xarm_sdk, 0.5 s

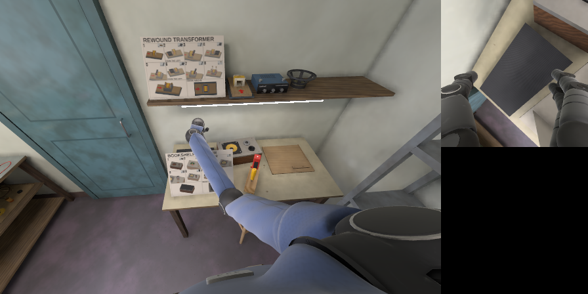R 988 -169 931, 30 -1 -95, -90 -34 -28, 150, tips 0 -87 177, 15 85 178, -15 86 178. Base. Head -20 44. Camera 135 -32 1754, 67 -24 -70, -34 -94 0
arm.set_servo_cartesian([988.1, -169.4, 931.4, -163.7, -6.5, -71.3])
arm.set_gripper_position(836)
arm.move_thumb(0.0, -87.0, 176.7)
arm.move_index(15.2, 84.9, 177.9)
arm.move_middle(-15.2, 85.5, 178.1)
base.move(0.0, 0.0, 0.0)
head.move(-19.8, 44.4)

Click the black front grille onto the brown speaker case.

arm.set_servo_cartesian([991.2, -134.0, 906.5, -171.6, -0.8, -88.2])
arm.set_gripper_position(837)
arm.move_thumb(0.0, -87.6, 176.3)
arm.move_index(15.2, 85.3, 177.8)
arm.move_middle(-15.2, 85.3, 177.8)
